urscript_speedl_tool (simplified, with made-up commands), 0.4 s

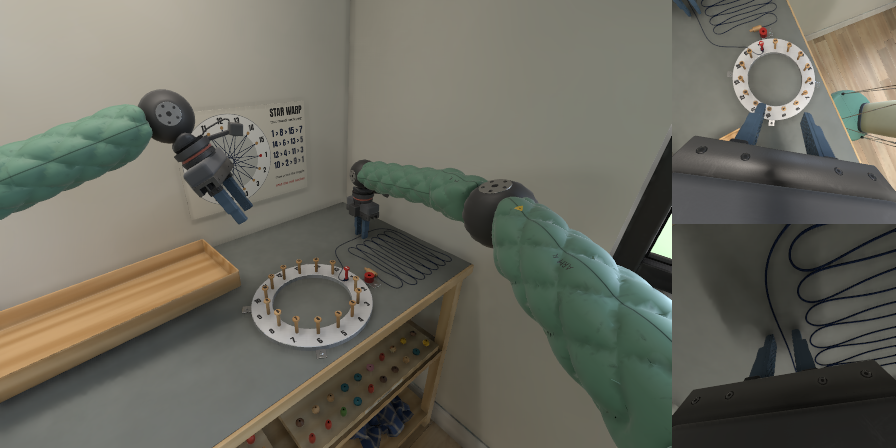R 87 537 945, 0 100 0, 59 0 -81, 23. L -186 279 581, 50 86 3, 6 0 -100, 50. Base. Head -6 28. Camera 549, 0 47 88, 100 0 0

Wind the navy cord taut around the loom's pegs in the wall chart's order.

right: speedl(in_tool([0.002, -0.002, -0.016, 0.00, 0.00, 0.00]), a=5)
right: rq_move(211)
left: speedl(in_tool([0.000, -0.001, 0.001, 0.00, 0.00, 0.00]), a=5)
left: rq_move(140)
set_base([0.000, 0.000, 0.000])
set_head([0.00, 0.00])
